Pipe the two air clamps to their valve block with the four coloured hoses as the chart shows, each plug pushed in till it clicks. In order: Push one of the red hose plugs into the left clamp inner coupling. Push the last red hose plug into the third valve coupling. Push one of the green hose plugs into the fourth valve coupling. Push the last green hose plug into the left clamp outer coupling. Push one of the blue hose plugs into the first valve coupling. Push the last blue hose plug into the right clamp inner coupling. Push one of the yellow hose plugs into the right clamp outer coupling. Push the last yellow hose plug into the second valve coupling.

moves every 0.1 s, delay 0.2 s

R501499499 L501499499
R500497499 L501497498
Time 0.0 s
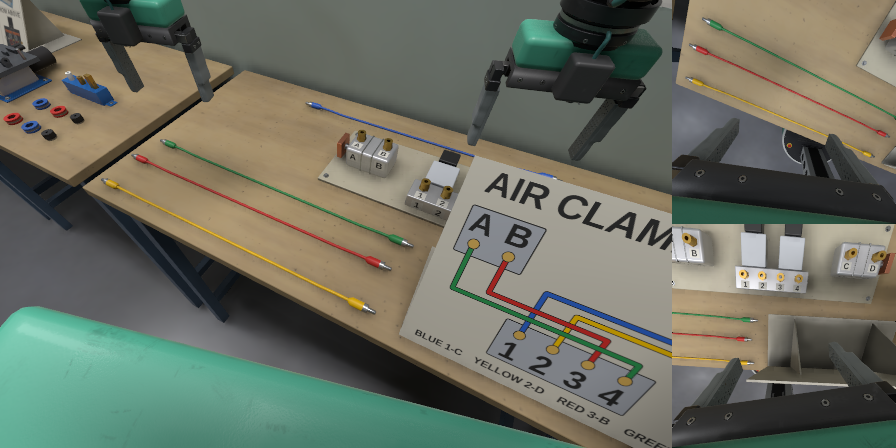C553 R559564326501600499597499477110e638522278 L439566362500600500597500476110e365526307

R500491498e500493501 L500491498e501492501
R501483498e500484501 L500482499e501483501
R501476498e500478501 L501475499e502477502
R501473498e499477501 L501472498e502476502
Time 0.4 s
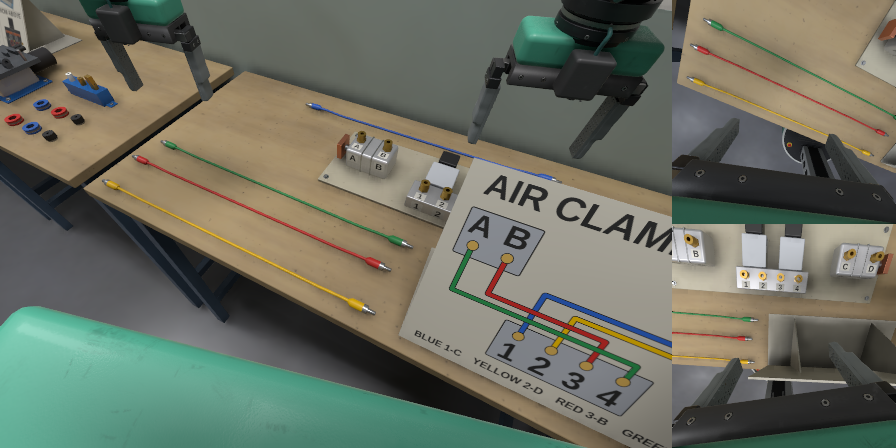C554 R559563326501600499597499477110e637523278 L439565362500600500597500476110e365527306

R500474499e499478501 L501473498e502476502
R500477499e499479501 L500477499e502478502
R500479499e500480501 L500479499e502479502
R501479499e500480501 L500479499e501479502
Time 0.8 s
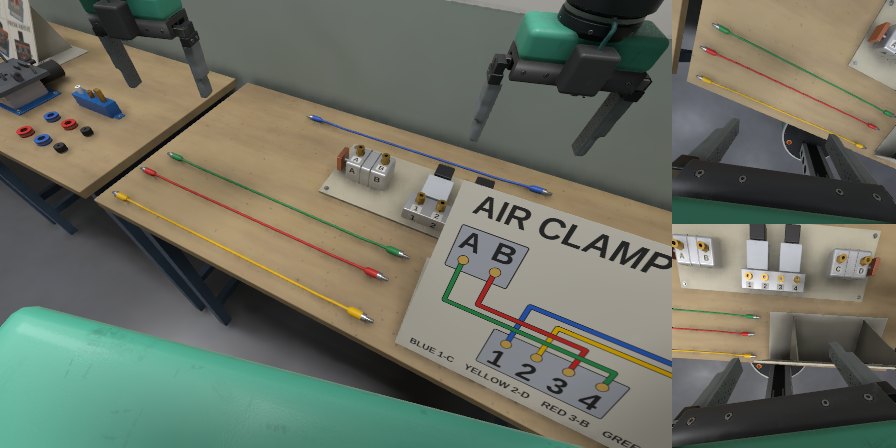C553 R559562327501600499597499477110e637523278 L440564362500600500597500476110e365526307

R501478498e500480501 L501477499e501478502
R501479498e500480501 L501478498e501478502
R501483498e500481501 L501483498e501479501
R501491499e500489501 L500491499e501486502
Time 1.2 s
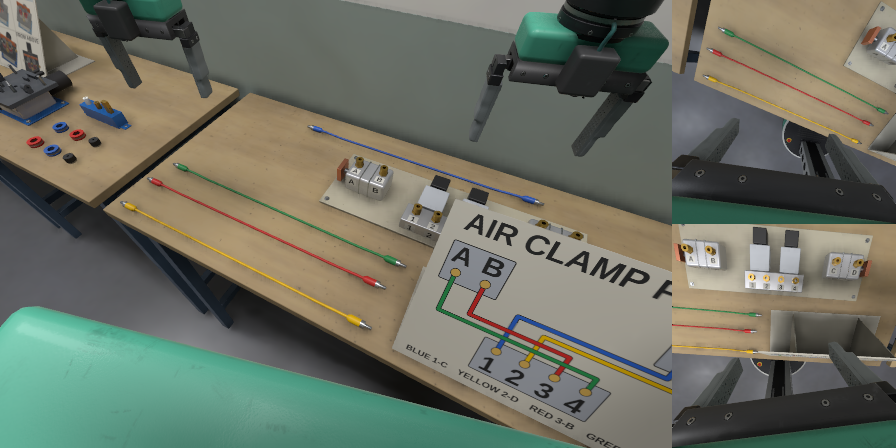C553 R559562326501600499597499477110e637523278 L439564362500600500597500476110e365527307

R500497499
hold
hold
L501498498
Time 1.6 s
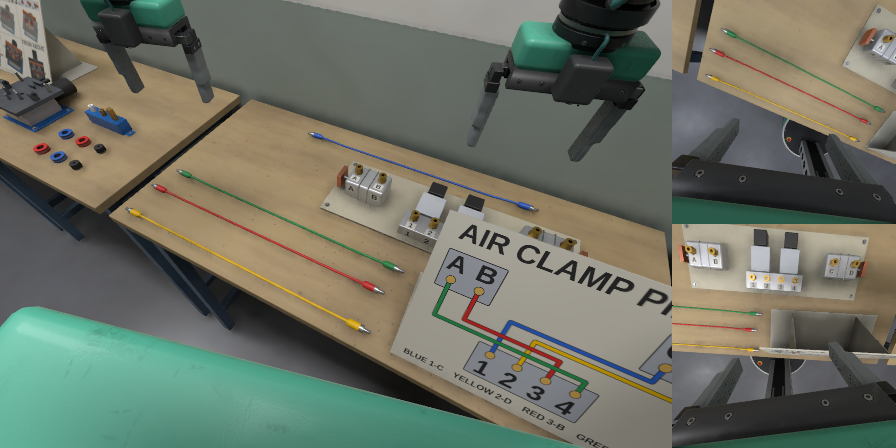C553 R559564326501600499597499477110e638523278 L439566363500600500597500476110e365526307

hold
B505501502
B515504506
B528508511
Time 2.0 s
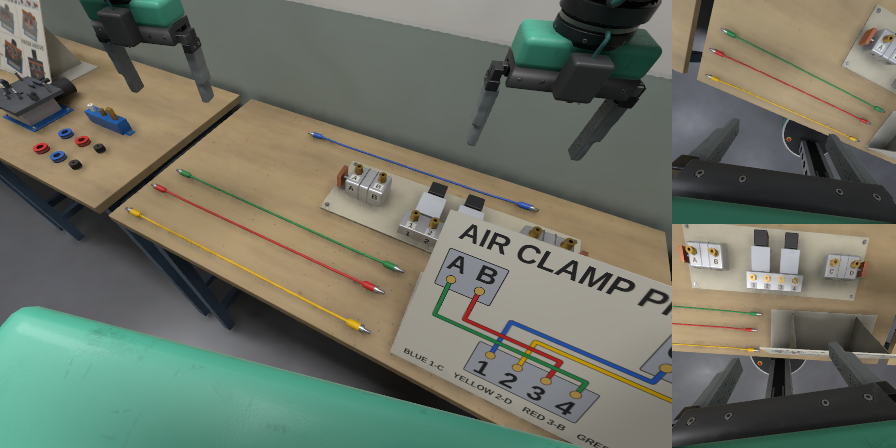C553 R559564326501600499597499477110e637522278 L439566362500600500597500476110e365526307

B538510516
B544512518
B545512518
B540511516
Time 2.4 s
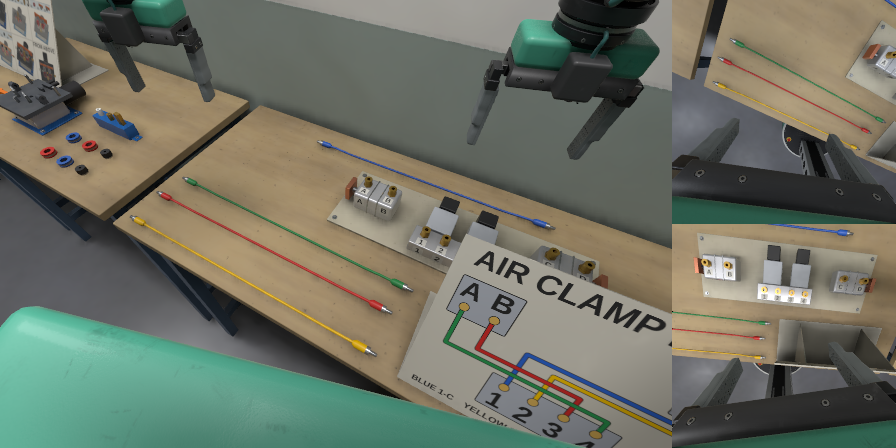C553 R559564327501600499597499477110e638523276 L440566363500600500597500476110e366526306

B530508512
B516505507
hold
hold
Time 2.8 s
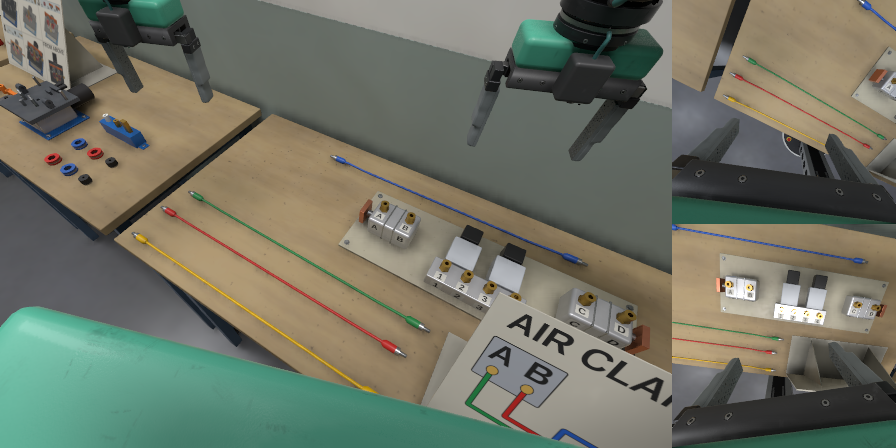C554 R559564326501600499597499477110e638522275 L439566361500600499597499476110e365526304

hold
hold
hold
L500500501
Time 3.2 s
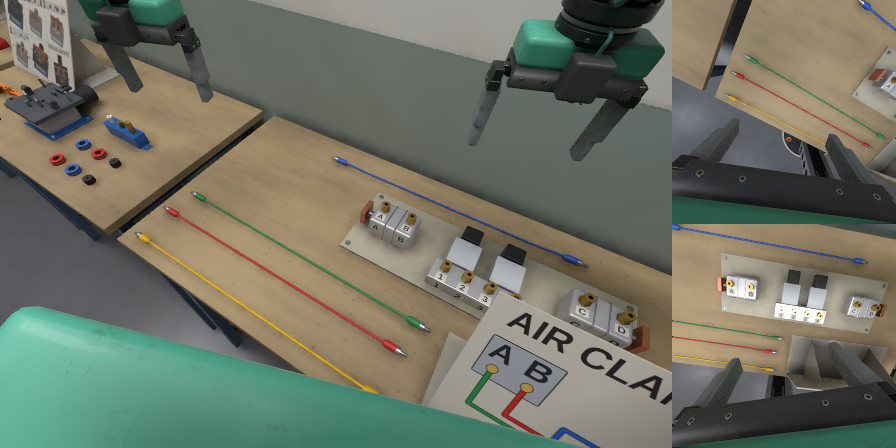C553 R559564326501600500597499477110e638522279 L439565362500600500597500476110e365526307

hold
hold
hold
hold
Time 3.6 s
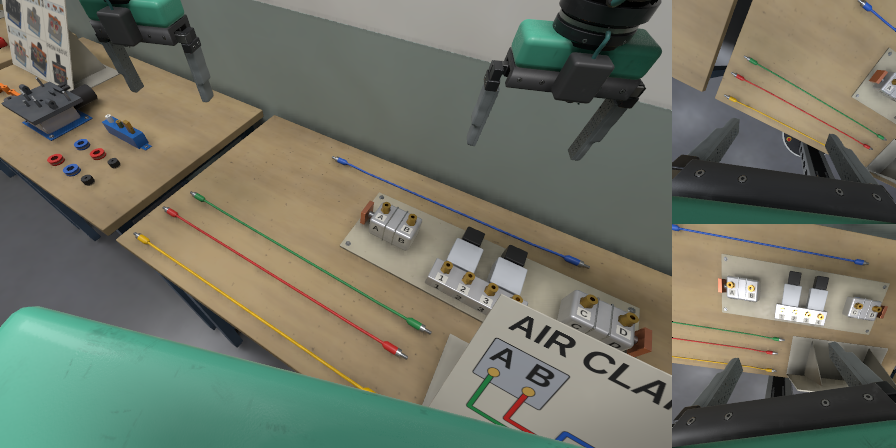C553 R559564326501600499597499477110e637522278 L439566362500600500597500476110e365526306

hold
R498500498500500501500
R492500495499502503500
R485501492497504507500e498499502
